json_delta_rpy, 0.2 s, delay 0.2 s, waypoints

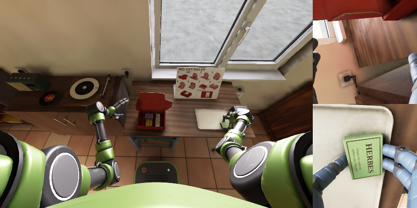R 468 -588 27, -14 -2 -99, -98 -11 14, 45, tips 0 -31 145, 12 31 146, -12 31 146. L 536 247 194, 62 -58 -53, -39 36 -85, 126, tips 0 75 145, 12 -74 147, -12 -74 147. Base. Head 0 58. Camera 102 -1 946, 53 0 -85, 0 -100 0

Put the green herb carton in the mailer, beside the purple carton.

{"right": {"position": {"x": 0.0, "y": 3.4, "z": 21.8}, "rotation": {"roll": 0.0, "pitch": 0.1, "yaw": 0.1}, "grip": 0.24, "thumb": {"thumb_x": 0.0, "thumb_y": 14.6, "thumb_z": -3.6}, "index": {"index_x": 0.0, "index_y": -12.7, "index_z": -2.8}, "middle": {"middle_x": 0.0, "middle_y": -12.7, "middle_z": -2.8}}, "left": {"position": {"x": 0.0, "y": 0.0, "z": -0.1}, "rotation": {"roll": 0.3, "pitch": 0.0, "yaw": 0.0}, "index": {"index_x": 0.0, "index_y": -0.3, "index_z": 0.3}, "middle": {"middle_x": 0.0, "middle_y": 0.1, "middle_z": 0.2}}, "base": {"forward": 0.0, "left": -0.4, "turn_left": 0.0}}
